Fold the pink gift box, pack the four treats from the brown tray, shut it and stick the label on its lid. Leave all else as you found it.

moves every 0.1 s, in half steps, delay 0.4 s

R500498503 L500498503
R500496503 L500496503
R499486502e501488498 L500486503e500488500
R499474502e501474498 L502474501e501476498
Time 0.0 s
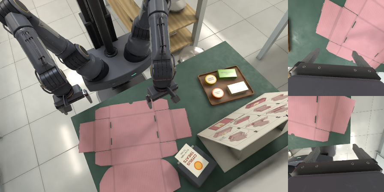C561 R408692343500600500411500454110e365609405 L504692347500600500411500454110e502615423

R500464503e501462498 L502464501e501464498
R502456501e501458498 L499456502e498458499
R499446502e499458502 L499446502e499456502
R500446503e499458502 L500446503e500456500
R500454503e500458500 L500454503e500458500
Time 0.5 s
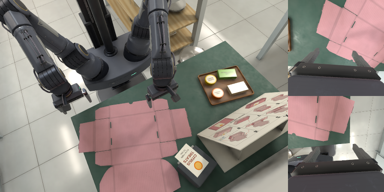C561 R407689343500600500411500454110e365606405 L504689347500600500411500454110e502613423

R500460503e501460498 L500460503e501460498
R500458503e501458498 L499458502e500460500
R500456503e501460498 L500456503e500460500
R499458502e500460497 L500458503e500460500
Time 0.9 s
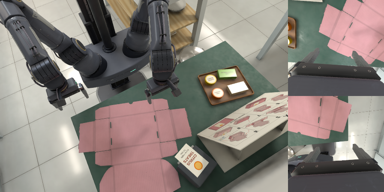C561 R408678343500600500411500454110e365597405 L504678347500600500411500454110e502603424

R500460503e500460497 L500460503e501460498
R500458503e501458498 L500458503e500458497
R499456502e501458498 L500458503e498458499
R499458502e501458498 L499458502e500460497
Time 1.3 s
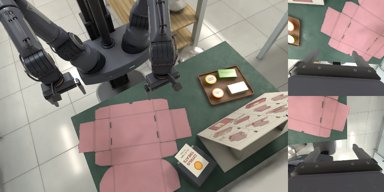C561 R407669343500600500411500454110e365588405 L504669347500600500411500454110e502595424

R500460503e501458498 L499460502e501460498
R500458503e501458498 L502458501e501460498
R502458501e501458498 L500458503e500460500
R502458501e501458498 L500456503e500458500
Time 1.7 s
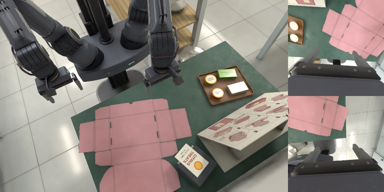C561 R407660343500600500411500454110e365579405 L504661347500600500411500454110e502586424

R500462503e500458497 L500462503e500458497
R500472503e501460496 L500472503e501462496
R500486503e502476497 L500486503e501478496
hold
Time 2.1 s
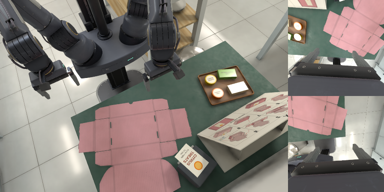C561 R408652343500600500411500454110e365570405 L504652347500600500411500454110e502577424

hold
hold
R500496503
hold
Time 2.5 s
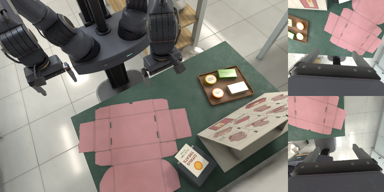C561 R408646343500600500411500454110e366562404 L504646347500600500411500454110e502569423

B501503496
B503512484
B506525467
B509538452
B511546441
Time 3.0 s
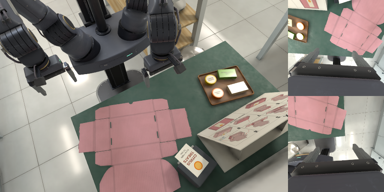C561 R408646343500600500411500454110e366563404 L504646347500600500411500454110e502569423

B513550435
B514551433
B513548437
B510541445
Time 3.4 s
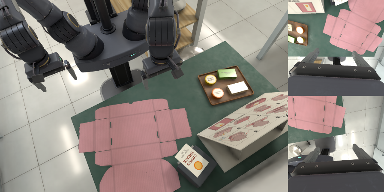C561 R407646348500600500407500462110e371563412 L504646343500600500407500463110e509569419

B507531459
B504519476
hold
L496498502
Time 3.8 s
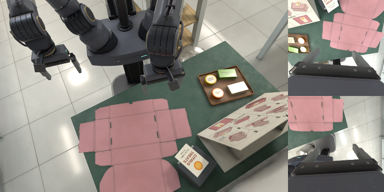C561 R410646358500600500402500481110e387563429 L503646335500600500402500481110e523570408

hold
hold
hold
hold
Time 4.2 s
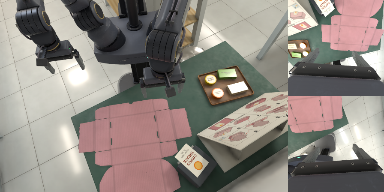C561 R412646362500600500401500489110e394563435 L503646331500600500401500489110e528569403

hold
hold
R504516482499500502460 L507516495498500499460
R507536459497500500460 L514536488498500499460
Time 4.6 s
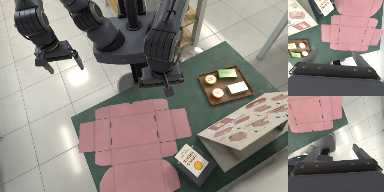C561 R411646362500600500401500489110e394563435 L502646331500600500401500489110e528569404

R509554438496500499460 L521554481496500499460
R509564425494500501500 L521566476494500498500
R509570421493500502460 L523570475494500498460
R512570418493500502460 L526570474494498498460
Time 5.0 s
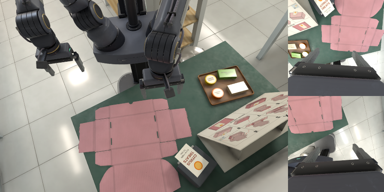C561 R412648359500600500401500489110e394563432 L503648331501600499401501489110e528570403

R512570418493500502460 L526570474494498498460
R511570419492500501460 L526568474494500498460
R508570419492500501460 L524568476494500498463
R509570418493500502468 L524570476494500498500
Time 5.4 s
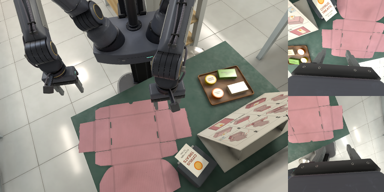C561 R414665341499600496401498489060e396567408 L509665324502600496401502488052e528575396

R512570418493500502500 L526570474495500496500
R512570418493500502500 L527570473494500498500
R511570419492500501500 L524570473494500498500
R510570423 L523570475494500498500
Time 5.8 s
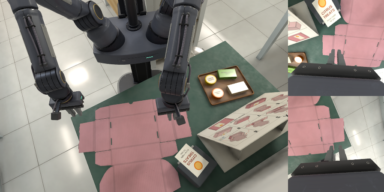C561 R415678325498600492401497489010e398573394 L513678319504600493401503488001e527579390

R508574429494500501500 L521574476
R507576439494500501500 L517576475496498499500
R505578455 L512580479
R504578470 L505578481498500499500
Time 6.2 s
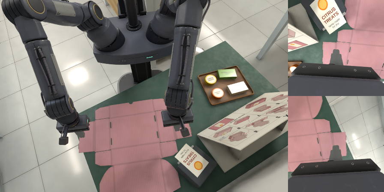C561 R418694307497599488401496489000e402585376 L518694313506599489401504488000e527587382

R502564484 L503564487
R501544496 L501544496
R500532500 L502534501
R500526503 L500526503
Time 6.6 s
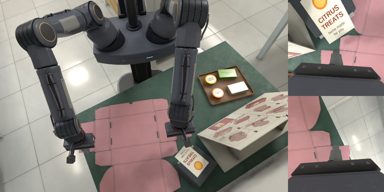C561 R419711295497599486401495489000e406601364 L521711307507599487401505487000e527599374

R500514503 L500514503
hold
hold
R507506501 L497508500
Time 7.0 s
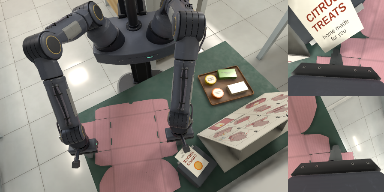C561 R419721294497599486401495489000e407610359 L522721306507599487401505487000e526607370

R514502501 L494504501
R522502502 L488502498
R523502503 L481502498
R512502502 L474502497
R497500500 L471502498
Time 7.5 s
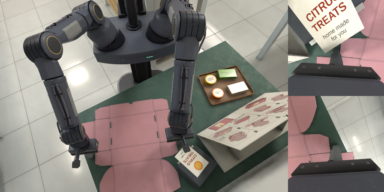C561 R419721294497599486401495489000e408610359 L522721306507599487401505487000e526608369

R490500500 L473502499
R490500500 L472500500
R494496501 L479498501
R498492503 L484492500
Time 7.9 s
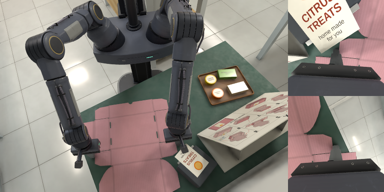C561 R421721293496599486401494489000e409610358 L520721305508599487401506487000e524608369

R503480502 L489480501
R509468505 L489470501
R515462504 L486464502
R515468504 L486466502
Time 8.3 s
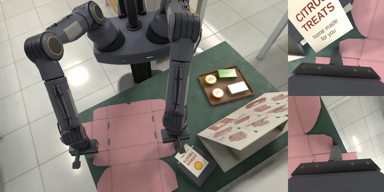C561 R419721293496599486401495489000e408610359 L517721305508599487401506487000e522609369

R502490501499498494500 L499488502498500506500
R487516500501498493500 L513516503498500509500
R486532499502498491500 L515532504500502510500
R494532501500498490500 L509534505500502510500
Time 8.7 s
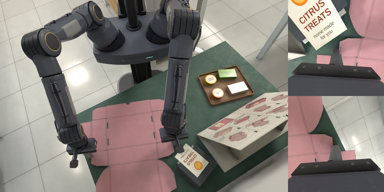C561 R419715293496599486401494489000e408606361 L516715305508599487401506487000e522604371

R505520504499500492500 L496520502498502509500
R516504505501500493500 L487504500498500506500
R515488504502498491500 L486488502498500509500
R515474504502498488500 L487474500497502513500
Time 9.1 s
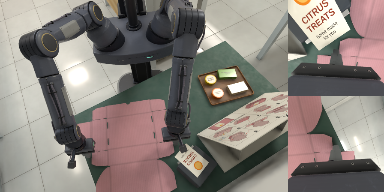C561 R417718293501599486401499488000e404609360 L517718305503599487401501488000e526606370

R519466505502498481500 L483464499498504519500
R525462504503496477500 L477462500497504523500
R529464505503496477500 L470464499497504523500
R536466506502496481500e475504509 L466466498497504520500
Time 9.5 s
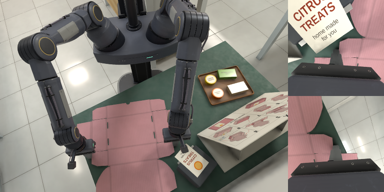C561 R418719293507599487401506487000e400611360 L516719305496599485401494488000e531607370

R542470508501496486500e487498507 L461470497499504514500
R547472509502498491500 L456472498500502510500
R545470508501500496500 L457472496
R547474509 L454474497
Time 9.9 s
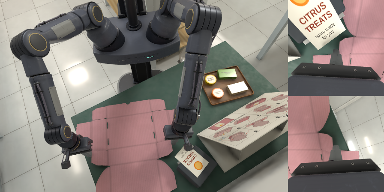C561 R421712293520597488403518486000e395610363 L513712305483597484402482490000e537604372

R547484509 L454484497
R548494507 L453494495
R552504508499500502500 L450504496500500497500
R552514508499500504500 L450514496501500496500
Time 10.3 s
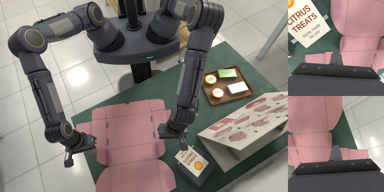C561 R430706294527596490404525485000e394607364 L505707303476596484404474492000e537603373

R547528509501500506500 L454530497501500493500
R542540508499500507500 L460540496501498493500
R529546505498502509500 L471546498501498493500
R519546505498502509500 L482546501499500492500
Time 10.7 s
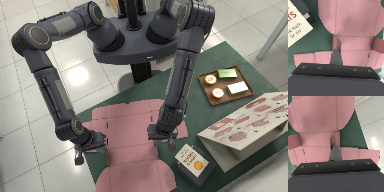C561 R440705296527596489404525485000e400605363 L494705302477596484404475492000e530603372

R510536503 L490534503499500494500
R505522504 L496522502
R502508501
L502502501
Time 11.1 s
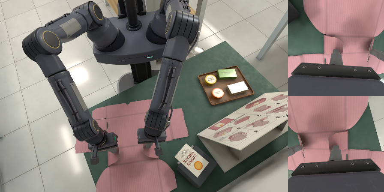C561 R449713297521597489403520485000e409608359 L486713301482597484402480491000e520609369

hold
hold
hold
R499498502 L503498502
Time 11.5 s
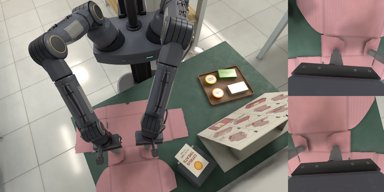C561 R451718297519597488403518486000e412611358 L484718301484597484402483491000e517612368

R494482501 L508482503
R487460500500500503500 L515460504501500498500
R470434499501500508500 L531434506502500494500
R453422501503500512500 L546422513506498489500
R443428514513502516500 L553428527517498488500
R444448532520502516500 L549448544524500489500
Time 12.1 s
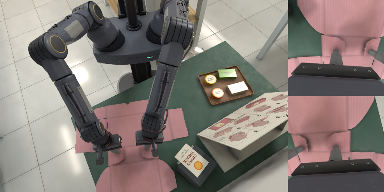C561 R450717297519597489403518486000e411610358 L485717301484597484402483491000e517611368

R442476554517500514500 L546476565520500491500
R443502575507500511500 L538502587509500492500
R443514585501500508500 L534514599503500492500
R445516589499500507500 L534518601501500493500
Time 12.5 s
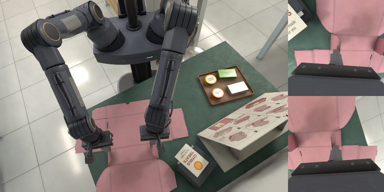C561 R441703298511599493401510487000e410601363 L493703304490599490401489489000e520602372

R447518586499500507500e472470532 L531520596501500493500
R446520587499500507500 L532520597503500492500
R446520584501500506500 L532520595502500494500
R448522584501500506500 L532524595501500493500
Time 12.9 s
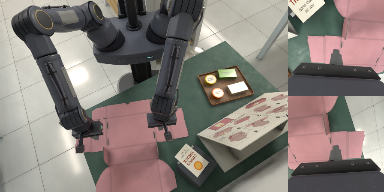C561 R429702312503600500401503488000e406593369 L502702321497600499401497488000e523592378

R457534576501500506500 L525534584
R470546563501500506500 L515544568501500496500
R483550540 L508550545
R494546523 L503548525
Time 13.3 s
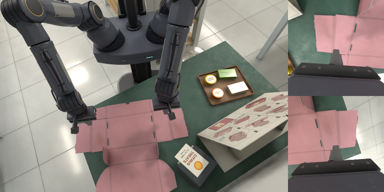C561 R415707332498600499401498488000e400585378 L510707344502600500401502488000e523583386

R500536510 L500538510
R502528504 L501528506
R502514501 L502514501
hold
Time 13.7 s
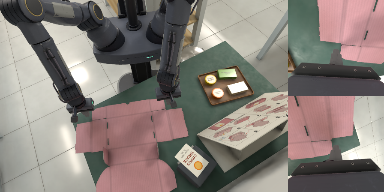C561 R410715343495600500401495488000e401586376 L512715356505600500401505488000e520585385

hold
R503502502 L493504502
R508502503 L488502503500498500500
R513502506 L480502502
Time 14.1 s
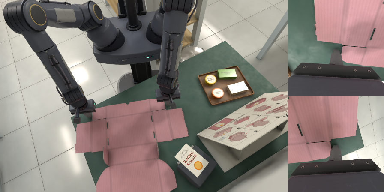C561 R410721344495600499401495488000e402590372 L512721357505600500401505488000e518588381

R519502505 L479502501
R515498504 L484498500
R510492503 L492492501
R508480503 L492480501
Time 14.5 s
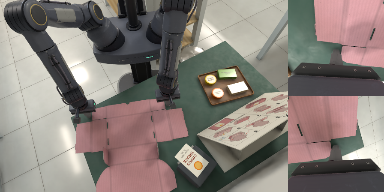C561 R410721344494600499401494488000e402590372 L512721357505600501401505488000e517589381

R510470503 L492470501
R513464503 L487466500
R514468501 L487468500
R502492501499500494500 L500492500498500506500
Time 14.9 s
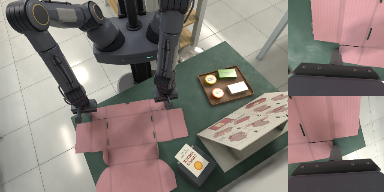C561 R411721344494600500401494488000e404589372 L510721357506600501401506487000e515588382

R487518500500500490500 L514518501498500509500
R486532499502500488500 L516532502500502510500
R493532499500500490500 L506532502500502510500
R505520504501500493500 L496520502498500509500
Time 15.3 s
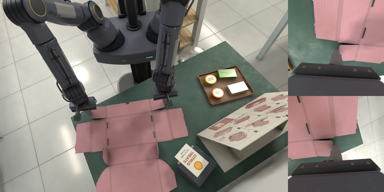C561 R413714345494600499401494488000e402585376 L508714357505600500401505487000e517584385

R515504504501500496500 L487504500499500507500
R516486502501500493500 L486488502498500509500
R515476504501500486500 L487476500497500513500
R518468504502500481500 L483466499498500519500
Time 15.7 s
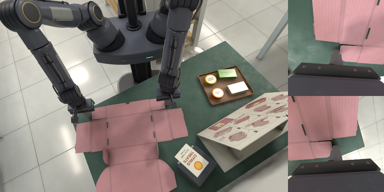C561 R410720344501600500401501488000e396590374 L511720357499600500401499488000e523588382

R522464505503500477500 L478462498497500523500
R529462505503500477500 L474464497497500523500
R535466505502500478500 L470466496497500520500
R541470507501500486500 L463468496496500515500
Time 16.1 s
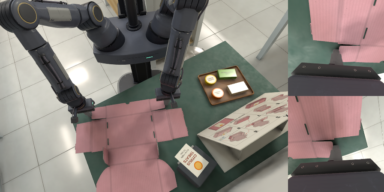C561 R412718345509600501401509488000e390590378 L509718357491600499401491487000e531586384

R542472508501500493500 L460472496498500509500
R542470508 L458472498
R544474509 L456476498
R548484507 L454484497
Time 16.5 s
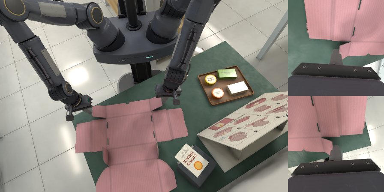C561 R417711345522598503403522488000e383589383 L505711356478598497403478488000e541585387

R551494507 L453494495
R549506509 L453506495501500498500
R552516508500500503500 L448516495500500497500
R548528507499500507500 L453530495499500494500
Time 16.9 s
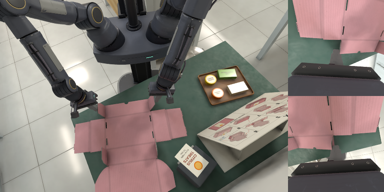C561 R425706346525597503404525488000e386586384 L495706355474597497404474488000e538582389

R541538507498500509500 L461540497501500493500
R531546506498500509500 L473546499500500490500e446534472
R519546505498500509500 L483546499500500490500e453534475
R510534503 L493534499e470526484
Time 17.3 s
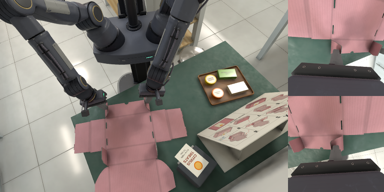C561 R436707348524597503404524488000e393585380 L485707354476597497404476488000e528583386

R506522502 L496522502
R502510501 L499510502
R499500502 L500498503
R494480501 L506478502
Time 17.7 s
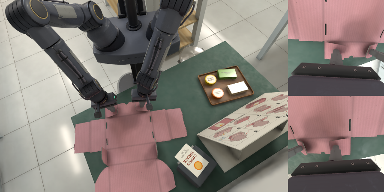C561 R443717349517598502402517488000e407590371 L478717353483598498402483488000e514591380

R484454500500500503500e475472528 L516454502501500498510
R464428500498500509500 L537428504500500490506
R450420501498500516500 L552418503498500483519
R453426511497500523500 L551424484493500477500
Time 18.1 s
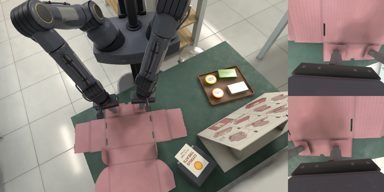C561 R444718349517598502402517488000e406590371 L478718353483598498402483487000e514590380

R466448524497500523500 L540446466490500477535
R477472535499500514500 L528472443488500483500
R486492543 L519496428489500491540
R494502543 L513508426490498497540
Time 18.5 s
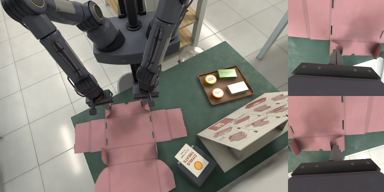C561 R437705348511599501401511488000e403581380 L484705353489599497401489487003e517581388

R493506541 L510512429488500498540
R494516533 L509522441488500498536
R497528523 L507536452490500500540
R500538510 L505552465493500499526
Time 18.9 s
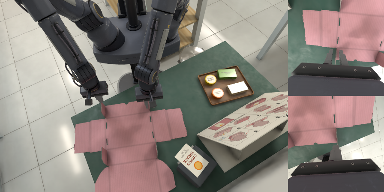C561 R431699355500600500401500488000e406574389 L491699342501599490401500488028e513579391

R502544501 L504560475494500501525
R501540498 L504554482496500499500
R500532500 L503544487496500499500
R502518501 L501524496
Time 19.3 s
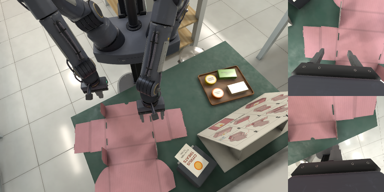C561 R430703362500600500401500488000e408575386 L492705327502598482401500488093e510588383

hold
hold
L502498501
hold
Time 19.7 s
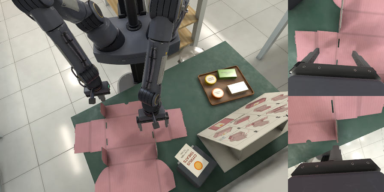C561 R430711361500600500401500488000e411579381 L493716324503598480401500488110e508594378

hold
hold
R500498503
L500496503
